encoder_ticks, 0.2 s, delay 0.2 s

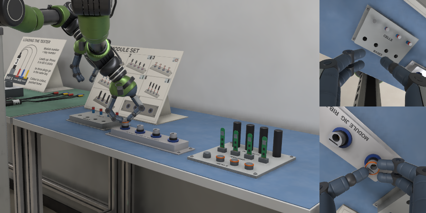R joints -47 21 45 -45 -75 -73, 455 56 48, 1 -7 -100, -71 70 -6, 12, tips 0 -15 130, 12 15 131, -12 14 131. L joints 21 3 91 40 -90 96, 486 301 167, -1 0 -100, 43 -90 0, 26, tips 0 22 145, 12 -21 147, -12 -21 147. Torso joints 836. Base. Camera -533 -1002 388, 72 66 -20, 68 -73 2
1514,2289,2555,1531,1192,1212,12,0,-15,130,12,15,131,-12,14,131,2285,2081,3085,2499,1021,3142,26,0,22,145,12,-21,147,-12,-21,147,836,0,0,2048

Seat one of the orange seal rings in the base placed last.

1523,2285,2564,1550,1201,1196,0,0,-10,127,12,11,130,-12,10,129,2285,2081,3085,2499,1021,3142,26,0,22,145,12,-21,147,-12,-21,147,836,0,0,2048
